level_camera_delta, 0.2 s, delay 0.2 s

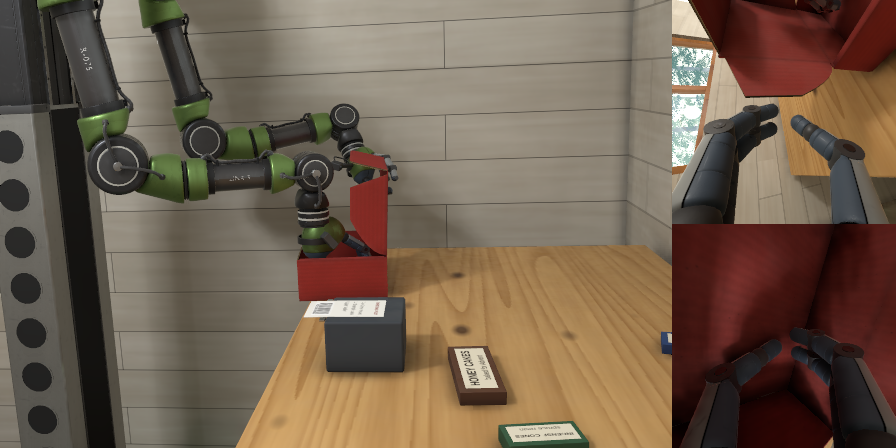R 29 385 1407, 59 77 26, 70 -64 31, 9, tips 0 -11 144, 12 15 147, -12 15 147. L 107 237 1656, 46 27 -84, -13 96 24, 14, tips 0 16 146, 12 -15 146, -12 -14 146. Base. Camera 1187, -1 19 98, 100 4 0

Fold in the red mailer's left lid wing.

R501507501500500500512t500487505i500500500m500500500 L513505481500500500499t500500500i500500500m500500500 B500500500
